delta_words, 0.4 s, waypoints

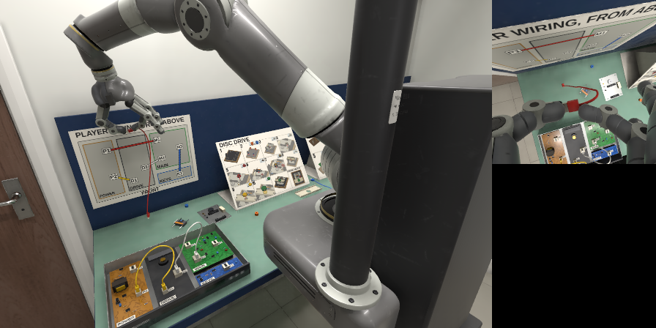R -389 173 782, 1 94 33, 96 -10 25, 16, tips 0 -24 159, 30 95 176, 0 16 160, -30 95 176. Base. Camera 1380, -2 37 93, 100 5 0

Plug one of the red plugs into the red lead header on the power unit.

R right 128 up 26 near 83 tipnear 1 cw 1 tipright 6 close 15t500508495i500501500m500490495r500501500 B500500500
